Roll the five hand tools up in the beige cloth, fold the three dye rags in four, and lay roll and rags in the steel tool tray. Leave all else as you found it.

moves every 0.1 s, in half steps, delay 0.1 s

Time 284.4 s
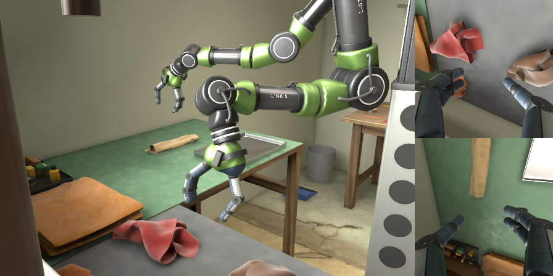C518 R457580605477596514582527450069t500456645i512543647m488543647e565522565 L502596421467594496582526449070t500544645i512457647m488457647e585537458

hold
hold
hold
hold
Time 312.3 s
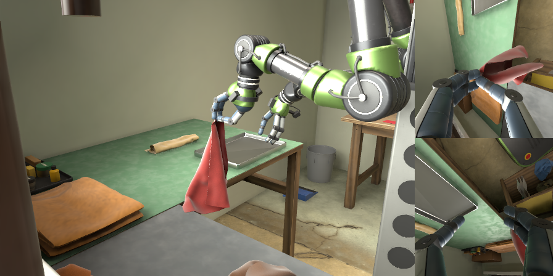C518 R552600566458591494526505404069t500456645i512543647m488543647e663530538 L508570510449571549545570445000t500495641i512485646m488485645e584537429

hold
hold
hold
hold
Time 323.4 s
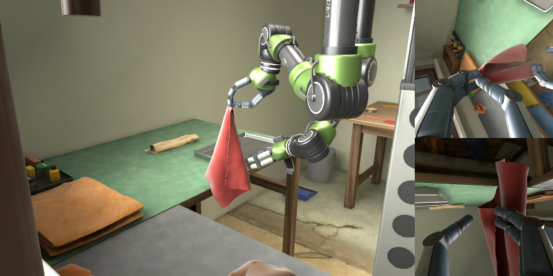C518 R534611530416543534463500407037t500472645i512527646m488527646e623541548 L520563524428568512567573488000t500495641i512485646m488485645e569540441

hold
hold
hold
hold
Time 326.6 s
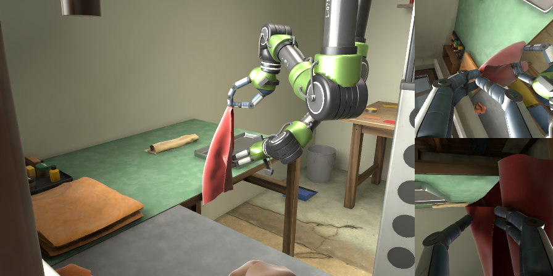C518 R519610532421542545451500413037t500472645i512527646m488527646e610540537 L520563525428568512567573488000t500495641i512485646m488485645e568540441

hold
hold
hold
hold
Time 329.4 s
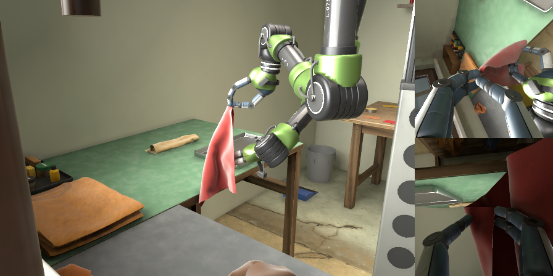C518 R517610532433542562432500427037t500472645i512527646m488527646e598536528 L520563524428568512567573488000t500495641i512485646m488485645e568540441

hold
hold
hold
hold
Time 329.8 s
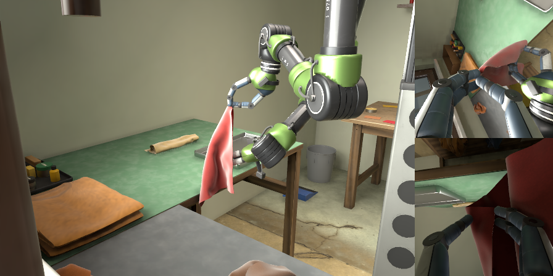C518 R517610532436542564429500429037t500472645i512527646m488527646e596535526 L520563524428568512567573488000t500495641i512485646m488485645e568540441

hold
hold
hold
R501500498t500503500i500497500m500497500
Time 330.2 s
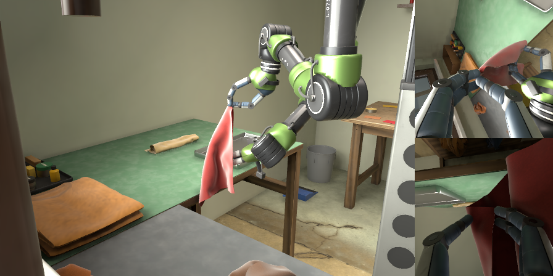C518 R517610532436542564429500429037t500472645i512527646m488527646e596535526 L520563524428568512567573488000t500495641i512485646m488485645e568540441

Rt500504500i500496500m500496500
R499500497m500496500
R499498497t500504500i500496500m500496500
R501498496t500504500i500496500m500496500
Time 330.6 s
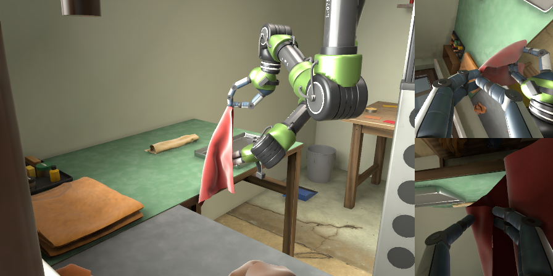C518 R517610532436542564429500429030t500476645i512523646m488523646e595535526 L520563524428568512567573488000t500495641i512485646m488485645e568540441

R501498496t500504500i500496500m500496500
Rt500504500i500496500m500496500
R499500497t500504500i500496500m500496500
Rt500504500i500496500m500496500
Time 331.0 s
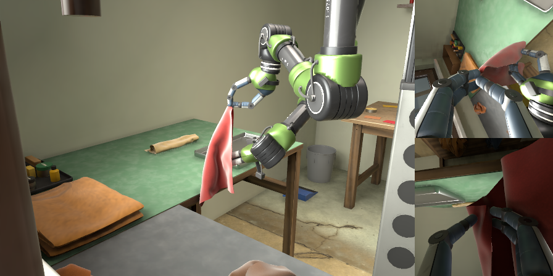C518 R517610531436542564429500429021t500480645i512518646m488518646e595535526 L520563524428568512567573488000t500495641i512485646m488485645e568540441

R499500497t500504500i500496500m500496500
R499498497t500504500i500496500m500496500
Rt500504500i500496500m500496500
R501498498t500504500i500496500m500496500
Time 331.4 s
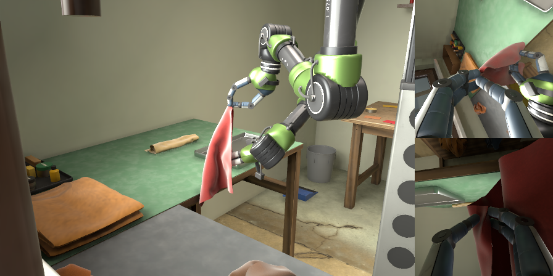C518 R516610531436542564429500429011t500485645i512514646m488514646e594535525 L520563524428568512567573488000t500495641i512485646m488485645e568540441

Rt500504500i500496500m500496500
Rt500504500i500496500m500496500
Rt500504500i500496500m500496500
Rt500504500i500496500m500496500
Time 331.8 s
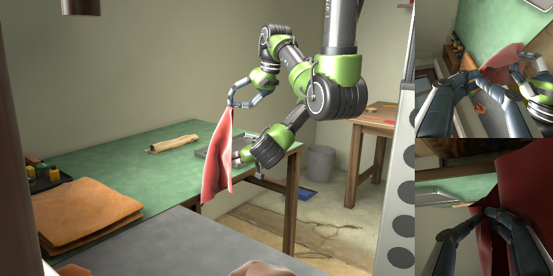C518 R516610531436542564429500429002t500490645i512510646m488509646e594535525 L520563524428568512567573488000t500495641i512485646m488485645e568540441

Rt500504500i500496500m500496500
Rt500504500i500495500m500495500
Rt500505500i500494500m500495500
Rt500501499i500493499m500494499
Rt500505498i500495498m500496498
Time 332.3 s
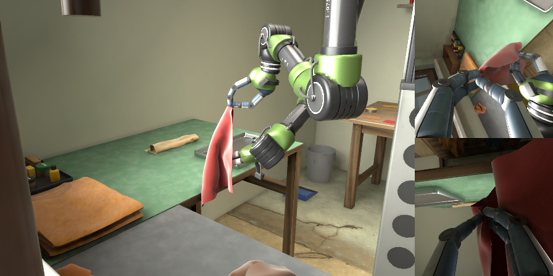C518 R516610531436542564429500429000t500491647i512507648m488507648e594535525 L520563524428568512567573488000t500495641i512485646m488485645e568540441

Rt500512495i500491496m500491496
Rt500518492i500487494m500487494
Rt500518491i500486493m500486494
hold
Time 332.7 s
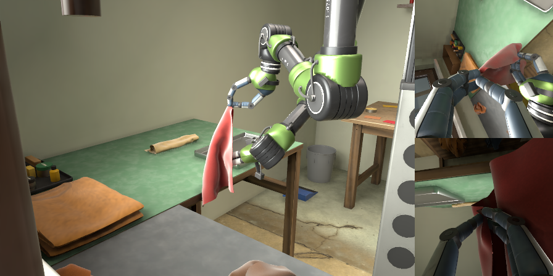C518 R516610531436542564429500429000t500493646i512505647m488505647e594535525 L520563524428568512567573488000t500495641i512485646m488485645e568540441

hold
hold
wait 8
R504498501502498497500 L499500497
R508494503505494493500 L496498492500502500500
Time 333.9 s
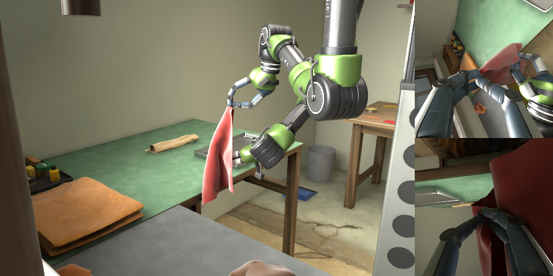C518 R516610531436542564429500429000t500493646i512505647m488505647e594535525 L520563524428568512567573488000t500495641i512485646m488485645e568540441

R513490506510488485500 L487498487500506500500
R516484509515484479500 L482498480500512500500
R518482512518478474500 L478498475500514500500
R520480514519476472500 L474496470500516500500
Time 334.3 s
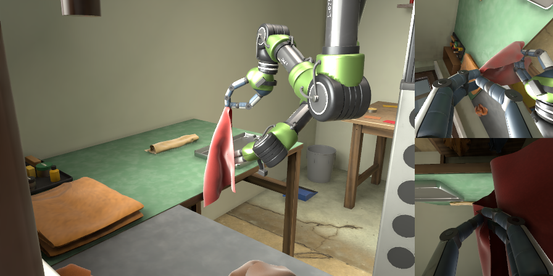C518 R518608532436544562435510425000t500493646i512505647m488505647e597536527 L518563522429569515567573486000t500495641i512485646m488485645e569540439

R521478515520474470500 L473496469499516502500
R523476513520474470500 L473498469499516502500
R523474513520474470500 L473502472500516500500
R521472512522474471500 L473504472500518500500
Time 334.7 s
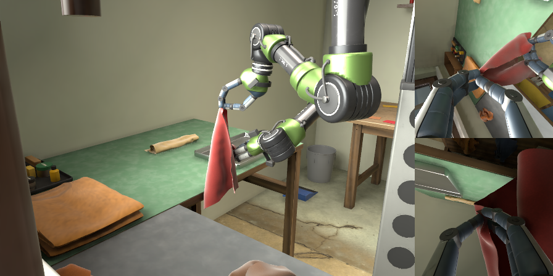C518 R521605534435549558450529419000t500493646i512505647m488505647e605539533 L513563517430569521565573479000t500495641i512485645m488485645e572539435

R519468511522474471500 L473506472500518500500
R519468511522474471500 L473506472500516500500
R519468511520474470500 L475506473500516500500
R519466511522476469500 L475508473500516500500
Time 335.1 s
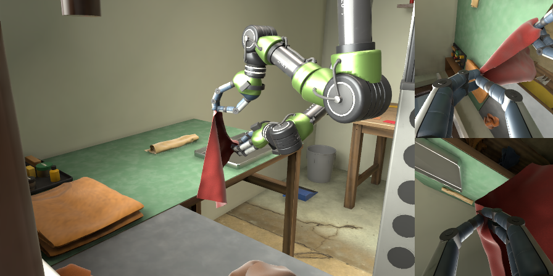C518 R524600535435554554469546417000t500494646i512505647m488505647e613540539 L508564513433569528564572473000t500495641i512485645m488485645e576539432

R516464509522474469500 L477510474500516500500
R514462507522474471500 L477512477500516500500
R513462506522474471500 L479514478500516500500
R513458506522474471500 L480518479499516502500
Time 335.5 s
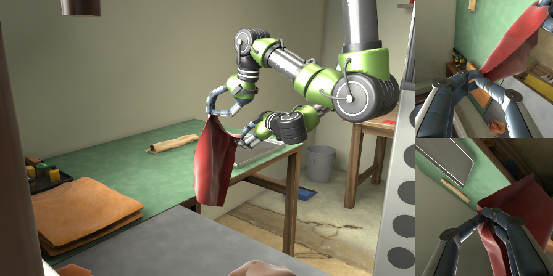C518 R527595537438559551490559420000t500494646i512505647m488505647e620541545 L504566509437569534561572467000t500495641i512486645m488485645e580538431

R512458504522474471500 L480518479499516502500
R512458504520474470500 L482518480500516500500
R509456501520474470500 L484518481498516499500
R506454499520474470500 L484520484498516499500
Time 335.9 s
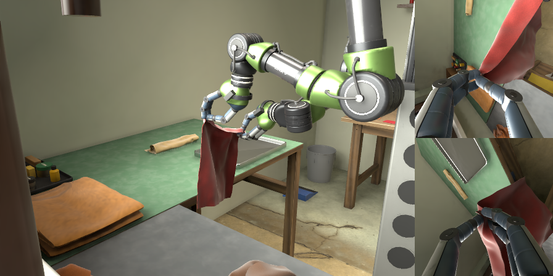C518 R528588537441564550513568428000t500494646i512505647m488505647e626540550 L501569506440569540558572461000t500495641i512486645m488485645e583538432

R505454496523474470500 L486520485498518499500
R503454495522474471500 L487520487500518500500
R503456495520476470500 L489520488500516500500
R502458494518478474500 L490520490500514500500
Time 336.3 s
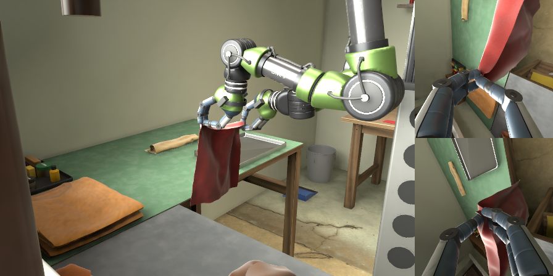C518 R529581537445568549535572440000t500494646i512504647m488505647e630540554 L498572504445570546554571455000t500495641i512486645m488485645e585537434

R502466497515482479500 L491516492500512500500
R502476497510486485500 L495512494
hold
R501494498504496498500
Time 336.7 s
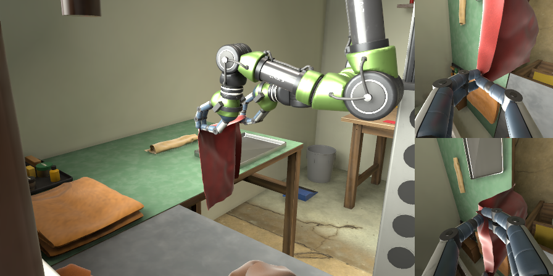C518 R529576536449570549549571450000t500494646i512504647m488505647e632539555 L497575503448570549551571452000t500495641i512486645m488485645e586538435

hold
L500498500
R501498498500500500500
hold
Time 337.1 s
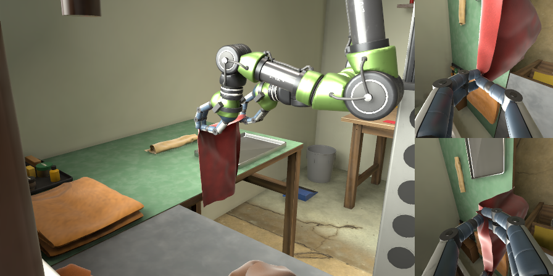C518 R529575536449570550550571451000t500494646i512504647m488505647e632539555 L497575503448570549551571452000t500495641i512486645m488485645e586537435

L501500498500502500500
R502500501
hold
hold
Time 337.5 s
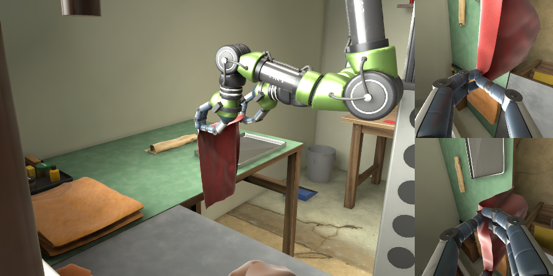C518 R529575536449570550550571451000t500494646i512504647m488505647e632539555 L496575503449570550550571451000t500495641i512486645m488485645e586538435

hold
hold
hold
hold
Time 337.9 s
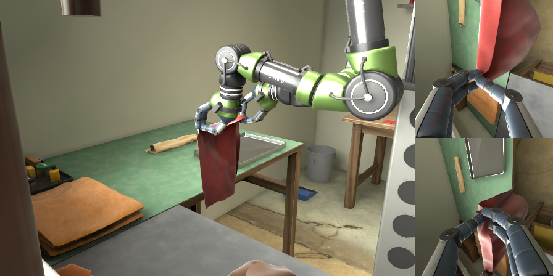C518 R529575536449570550550571451000t500494646i512504647m488505647e632539555 L496575502449570550550571451000t500495641i512486645m488485645e586538435

hold
hold
R503506499 L502506501
R503516499 L501516498
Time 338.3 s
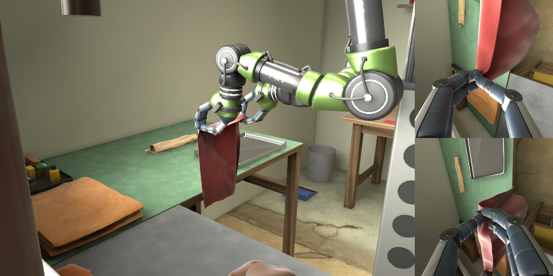C518 R529575536449570550550571451000t500494646i512504647m488505647e632539555 L496575502449570550550571451000t500495641i512486645m488485645e586538435

R503534499 L501534498
R506548499 L501548496
R506562499498500499500 L501560496
R506566502 L501566496498500499500
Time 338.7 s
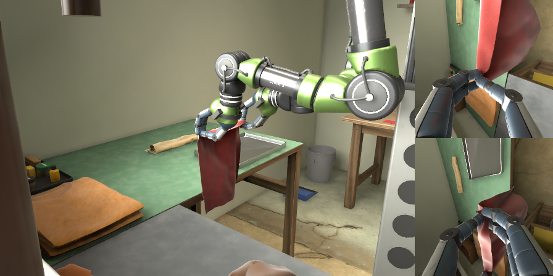C518 R530581536449570550550571451000t500494646i512504647m488505647e631539555 L496581502449570550550571451000t500495641i512486645m488485645e587537435

R502568504 L498568499
R499568509 L493566503
R491564513 L486564510
R484560520 L480560518
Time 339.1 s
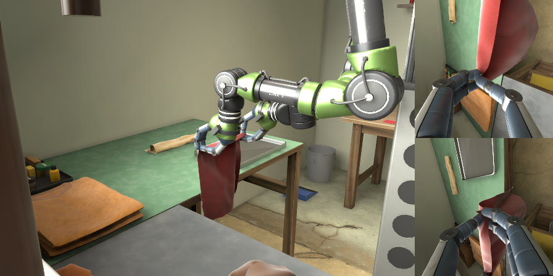C518 R530593537449571549551571451000t500494646i512504647m488505647e630540554 L496592502449571549551571451000t500495641i512486645m488485645e587537435

R476556525 L474556523
R472556530 L471554528
R468554532 L468552532
R467552533 L467552533
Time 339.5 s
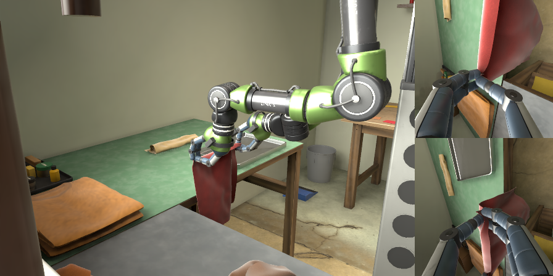C518 R525602541449571549551571450000t500494646i512504647m488505647e627540551 L491602506449571549551571451000t500495641i512486645m488485645e582539438

R466544535 L466546535
R462536537 L462536537
R459526542 L457524541
R455518544 L455516544
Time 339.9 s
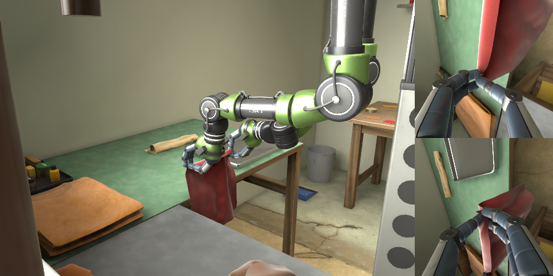C518 R519610547450571549551571450000t500494646i512504647m488505647e623541547 L485610512449571549551571451000t500495641i512486645m488485645e574540443

R453510548 L453510548
R453506548 L453506548
R452504549 L450504548
R452504549 L450504548
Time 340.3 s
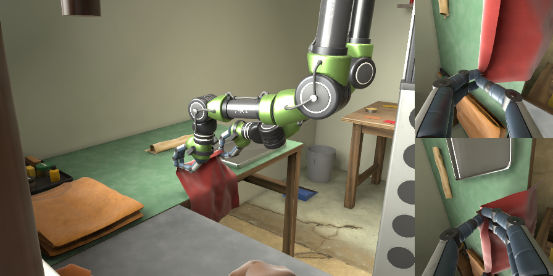C518 R511612555450571549551570450000t500494646i512504647m488505647e618541545 L477612520449571549551571451000t500495641i512486645m488485645e565541450

R452502549 L450502548
R452502549 L452502549
R452502549 L452502549
R452502549 L452502549
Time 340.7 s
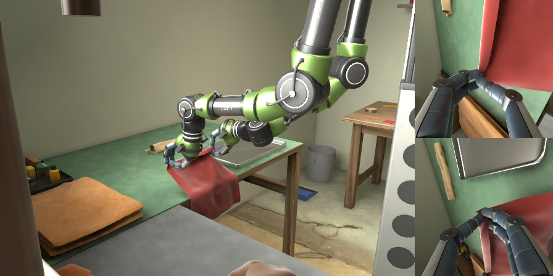C518 R503613563450571549551570450000t500494646i512504647m488505647e612540544 L468613528449571549551571451000t500495641i512486645m488485645e555540458

R452500549 L450500548
R450498548 L450498548
R452496549 L450494548
R452492549 L450490548
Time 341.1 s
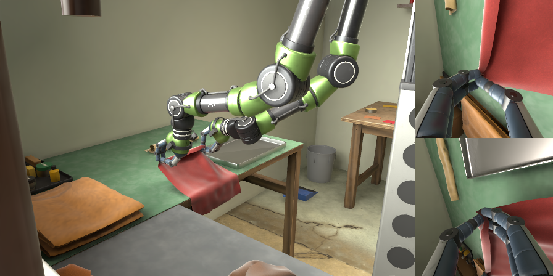C518 R494613572449571549551570450000t500494646i512504647m488505647e605539543 L460613537449571549551571451000t500495641i512486645m488485645e545537465

R450488548 L452488549
R450488548 L452486549
R450486548 L452488549
R452488549 L450488548
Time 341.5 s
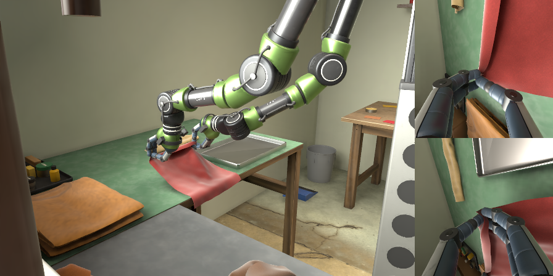C518 R486612580450571549551571450000t500494646i512504647m488505647e596538545 L451612545449571549551571451000t500495641i512486645m488485645e536532474

R453488548 L451488546
R457488545 L455488544
R465490537 L466488535
R476492525 L476490525
